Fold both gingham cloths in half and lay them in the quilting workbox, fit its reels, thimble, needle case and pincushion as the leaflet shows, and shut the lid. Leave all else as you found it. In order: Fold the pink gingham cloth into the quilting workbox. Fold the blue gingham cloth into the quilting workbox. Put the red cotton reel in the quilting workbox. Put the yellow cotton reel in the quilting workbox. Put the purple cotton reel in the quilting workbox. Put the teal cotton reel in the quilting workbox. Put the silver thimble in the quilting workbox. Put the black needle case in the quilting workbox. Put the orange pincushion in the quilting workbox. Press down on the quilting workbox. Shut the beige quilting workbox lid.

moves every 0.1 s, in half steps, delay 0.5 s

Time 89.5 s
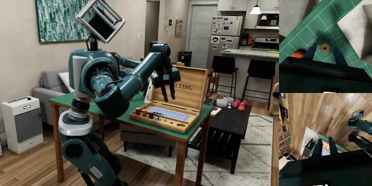C517 R536576480526594521407531480022e482558413 L514641712508600501517500401056e447565675

hold
hold
hold
hold
hold
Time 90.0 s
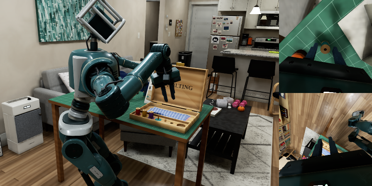C517 R536576480526594521407531480022e482558413 L514642713508600501517500401045e448565675

L500474500
L495448496
L471432481496504494500
L445434459493508489500
L432444430493516485500
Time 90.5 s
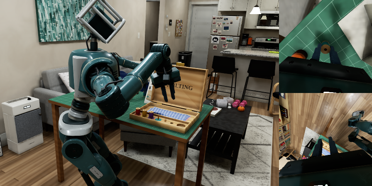C517 R536576480526594521407531480022e482558413 L514642713508600501517500401028e448565675

L436454402494526483500
L461462379496534482500
L489466366499540480500
L511470359501542479500
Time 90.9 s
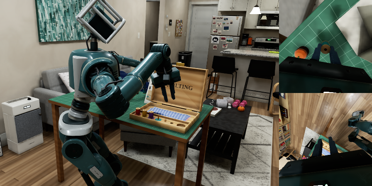C517 R536577480526594521407530480022e482558413 L512633711510600501516499401028e442562676

L522474359501542481500
L530480358501544485500
L535486357501546492500
L540492361503546499500
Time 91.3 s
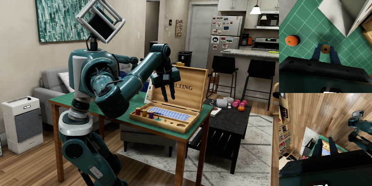C517 R536576480526594521407530480022e482558413 L500623693521598495499495400028e417560675

Re500502500 L543496365505546504500e598498517
L546502368509548510500e630496511
L548506373514548514500e650490497
L548514373514544514500e665492479
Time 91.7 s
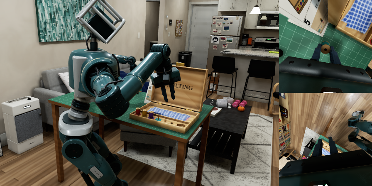C517 R536576480526594521407530480022e482558413 L504618664531594489469499405028e412559674

L550514374515538512500e662490463
L548518375513532511500e656498446
L546518372509526510500e647502428
L544520373506520506500e629502419
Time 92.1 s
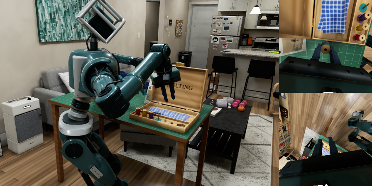C517 R536576480526594521407531480022e483559413 L513617636525595483439502421028e431559677

L541522376504514506500
L535518392503510503500
L525516413501506503500
L517510442
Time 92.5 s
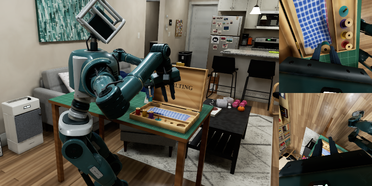C517 R536576480526594521407531480022e483559413 L523620610511599489419502441028e465557669

L510506465
L505502485
hold
hold
